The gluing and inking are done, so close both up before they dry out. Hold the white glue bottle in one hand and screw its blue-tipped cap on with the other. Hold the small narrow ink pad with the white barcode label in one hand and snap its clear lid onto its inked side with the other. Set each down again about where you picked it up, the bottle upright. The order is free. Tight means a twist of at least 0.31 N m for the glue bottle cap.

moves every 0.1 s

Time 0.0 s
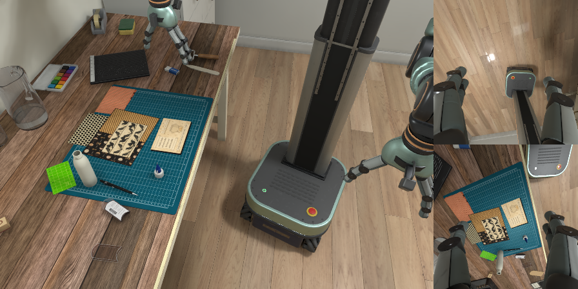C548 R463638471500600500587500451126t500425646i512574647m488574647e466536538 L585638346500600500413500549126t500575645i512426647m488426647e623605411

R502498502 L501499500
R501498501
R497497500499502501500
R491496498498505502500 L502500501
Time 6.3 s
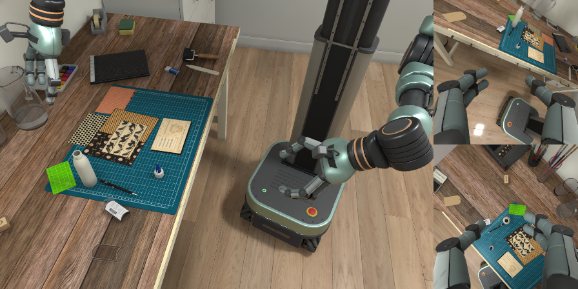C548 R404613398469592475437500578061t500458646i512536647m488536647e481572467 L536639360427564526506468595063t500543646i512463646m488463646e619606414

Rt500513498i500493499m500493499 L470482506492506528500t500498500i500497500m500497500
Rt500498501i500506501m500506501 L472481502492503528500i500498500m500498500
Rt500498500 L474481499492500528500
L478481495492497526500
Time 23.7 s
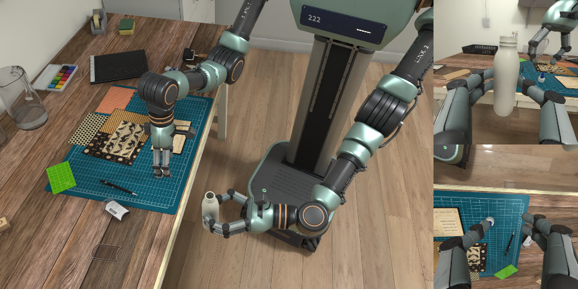C548 R466674394498599490490490401053t500464645i512535646m488534646e506643464 L497674356401507514514500599032t500524645i512475646m488475646e602638405

R483513522506472501500
R484514522506473501500
R486511518504477501500
R490508513503483500500
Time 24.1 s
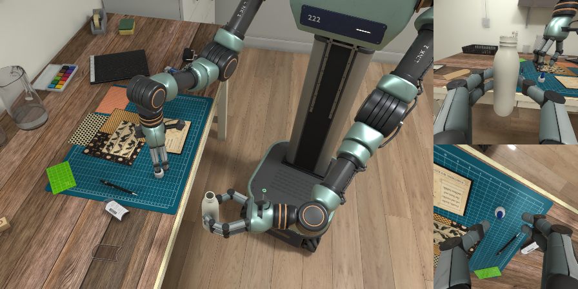C548 R459681402499600498530498405053t500464645i512535646m488534646e501644468 L497674356401507514514500599032t500524645i512475646m488475646e602638405

R493504509502488500500
hold
hold
hold
hold
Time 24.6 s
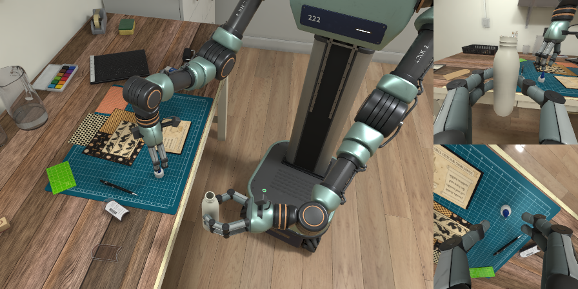C548 R456683405500600500543500410053t500464645i512535646m488534646e500644469 L497674356401507514514500599032t500524645i512475646m488475646e602638405

hold
R502499500
hold
R502498501
hold
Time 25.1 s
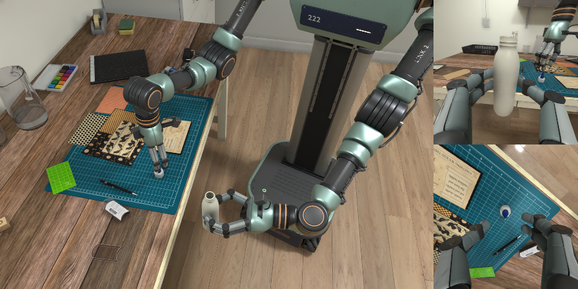C548 R457683405500600500543500410053t500464645i512535646m488534646e500644469 L497674356401507514514500599032t500524645i512475646m488475646e602638405

hold
R501508501t500504500i500496500m500496500
R501517501t500505500m500495500
R501523501t500505500i500495500m500495500
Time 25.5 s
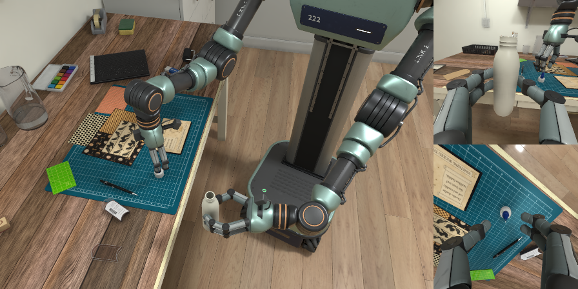C548 R457685405500600500543500410050t500466645i512533646m488533647e501644470 L497674356401507514514500599032t500524645i512475646m488475646e602638405

R501523501t500505500i500495500m500495500
R501523501t500501500i500500501m500499500
R501521501500500500500t500505499i500497500m500496500
R501516500t500502500m500499500
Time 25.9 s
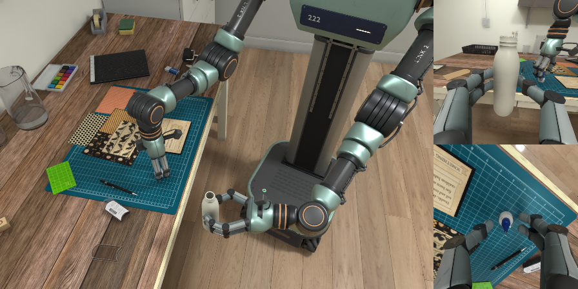C548 R456696405500600500543500410041t500471645i512530647m488528647e502646471 L497674356401507514514500599032t500524645i512475646m488475646e602638405

R501511500t500506499i500495499m500496499
R501505501t500500501i500499500m500500501
R502501501t500499500m500500501
Rm500501500
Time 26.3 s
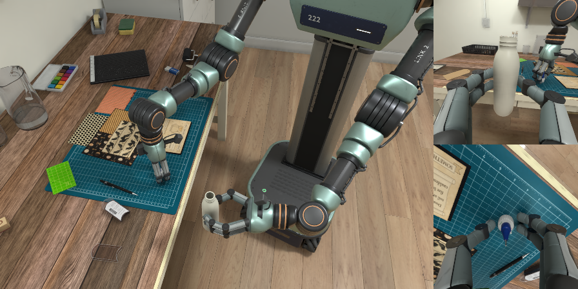C548 R456699405500600500543500410036t500473645i512527646m488527647e503646471 L497674356401507514514500599032t500524645i512475646m488475646e602638405

hold
Rt500504500i500496500m500495499
Ri500495500m500495500
Rt500504500
Rt500504500i500495500m500496500
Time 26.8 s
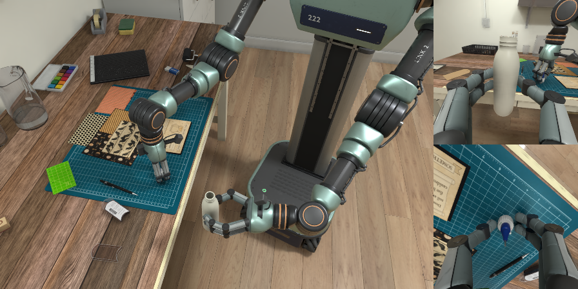C548 R457699405500600500543500410029t500476645i512523646m488523646e503646471 L497674356401507514514500599032t500524645i512475646m488475646e602638405

Rt500504500i500495500m500495500
Rt500504500i500495500m500495500
Rt500504500i500495500m500495500
Rt500499500i500495500m500501500
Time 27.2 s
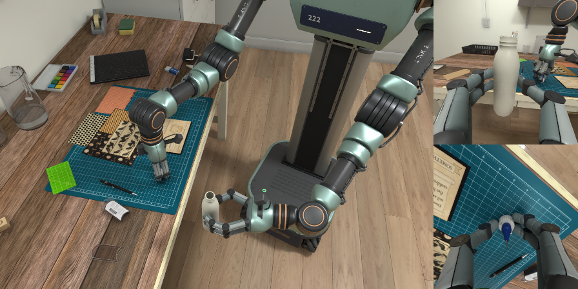C548 R457699405500600500543500410023t500479646i512518647m488519647e503646471 L497674356401507514514500599032t500524645i512475646m488475646e602638405

Rt500506498i500496499m500495499
Rt500520491i500486494m500485494
Rt500527488i500482492m500480492
Rt500525489m500480492
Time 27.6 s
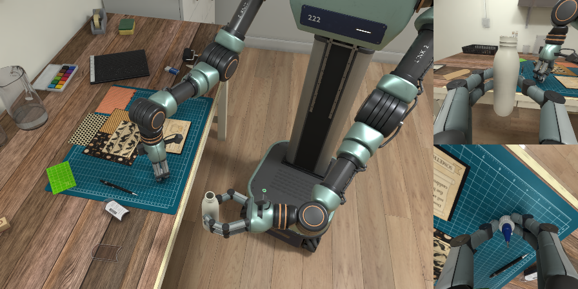C548 R457699405500600500543500410019t500481645i512516646m488518647e503646471 L497674356401507514514500599032t500524645i512475646m488475646e602638405

hold
Rm500479491
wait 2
R501490501
R501481500500499500500
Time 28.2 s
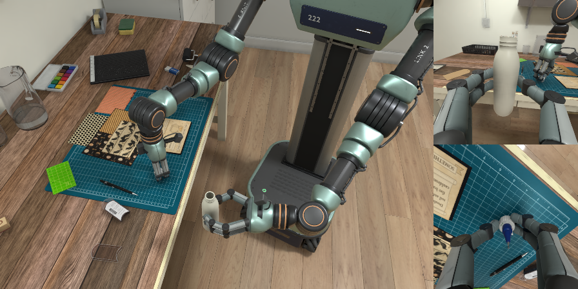C548 R457697405500600500543500410018t500482645i512516646m488519647e503646471 L497674356401507514514500599032t500524645i512475646m488475646e602638405

R504470496500495499500
R508464492500489499500i500487495m500477491
R513463485498481499500i500491497m500476490
R517466480497474499500
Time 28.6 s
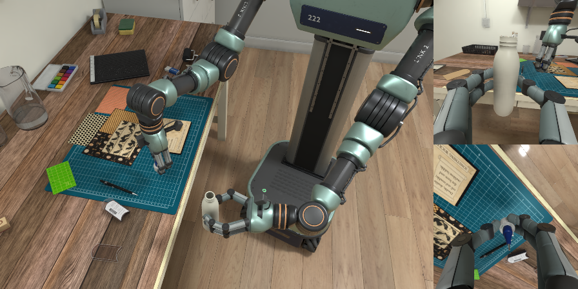C548 R460684401501600498560498420015t500483644i512510644m488520647e502644467 L497674356401507514514500599032t500524645i512475646m488475646e602638405

R519469477496471500500
R519471477495471501500
R519471478494472503500
R519471479493473503500
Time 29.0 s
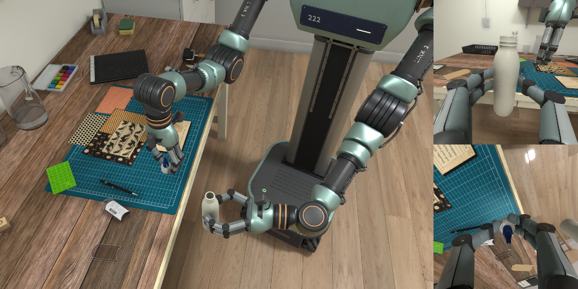C548 R466673392501600493584495447015t500483644i512511645m488520647e506641461 L497674356401507514514500599032t500524645i512475646m488475646e602638405

R519471478493472503500
R518472479493472503500
R518471478493472504500
R518472479493472505500t500521490i500492497m500475489
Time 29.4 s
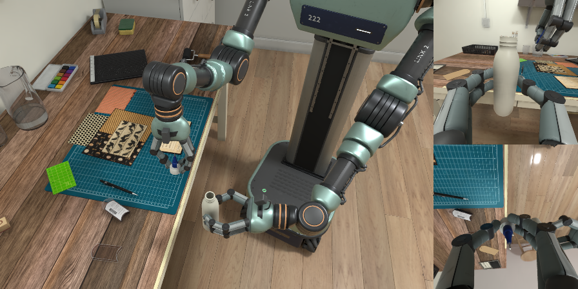C548 R475660381501598482599497490015t500483644i512511645m488520647e509638455 L497674356401507514514500599032t500524645i512475646m488475646e602638405

R519472478493472505500
R519473478494472504500
R518476478496472503500
R518481478497472503500
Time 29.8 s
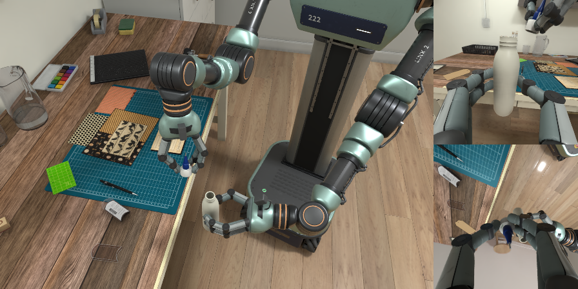C548 R481651373504597476597502525015t500483644i512511645m488520647e512632449 L497674356401507514514500599032t500524645i512475646m488475646e602638405

R518486476500470502500
R518491477502471500500
R517493478504474499500
R515494480506477498500
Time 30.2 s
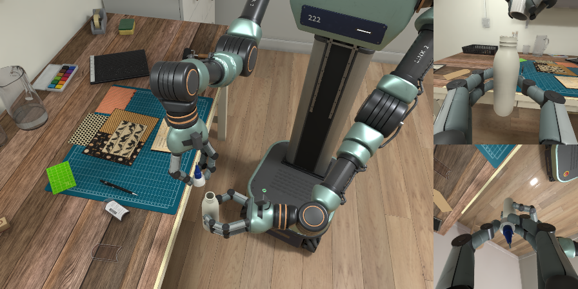C548 R489647362513598483576501565015t500483644i512511645m488520647e513620441 L497674356401507514514500599032t500524645i512475646m488475646e602638405

R512496485506481498500
R509499490505486498500t500523488i500491496m500472487
R508502492504490498500t500521490i500493497m500474488
R506505496503493498500t500522489i500492496m500473487
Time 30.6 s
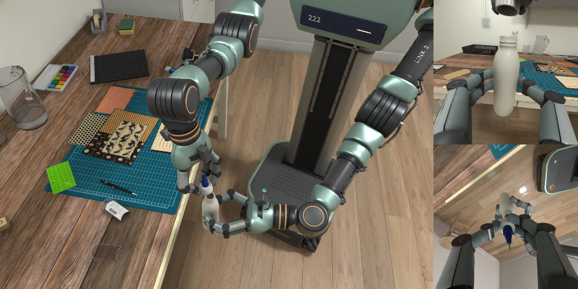C548 R493647356519598494562493578015t500483644i512511645m488520647e512602434 L497674356401507514514500599032t500524645i512475646m488475646e602638405

R504510500t500525487i500489495m500470485
R501510502t500524488i500489496m500471486
R501505503t500521490i500493497m500474488
Ri500494498
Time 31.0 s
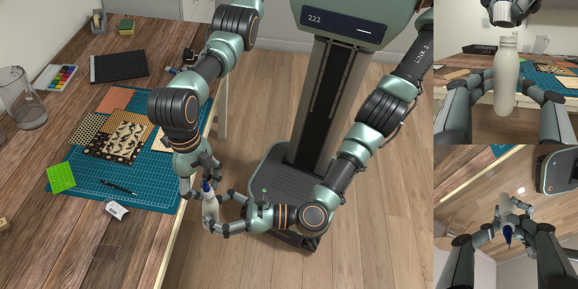C548 R493651356520598495561492579015t500483644i512511644m488520647e511597434 L497674356401507514514500599032t500524645i512475646m488475646e602638405

hold
hold
hold
R500501503501500500500t500519492i500494498m500477490
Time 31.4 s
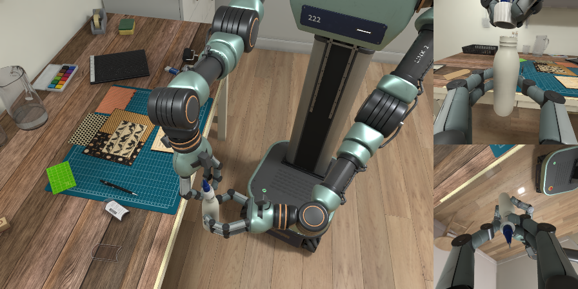C548 R493651356520598495561492579015t500483644i512512645m488520647e512598434 L497674356401507514514500599032t500524645i512475646m488475646e602638405

R500502506502500499500t500516493i500496498m500479491e496460497
Rt500515494i500496499m500478491e496467499 Le499498498
R502499506t500513495i500497499m500479491
Rt500511496i500498499m500481492
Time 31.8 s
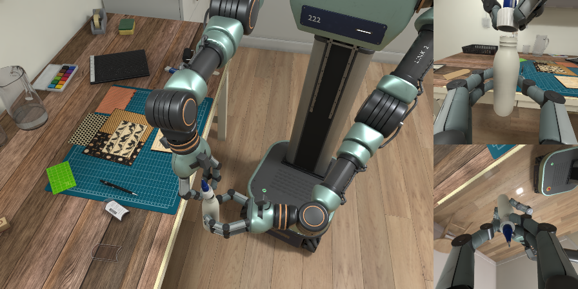C548 R493651357520598497561490579017t500482645i512513646m488520647e511586433 L497674356401507514514500599032t500524645i512475646m488475646e602639405

Rt500511496i500498499m500482493
Rt500511496m500483493
Rt500511496i500498500m500484494
Ri500499500e500517500 L502498503
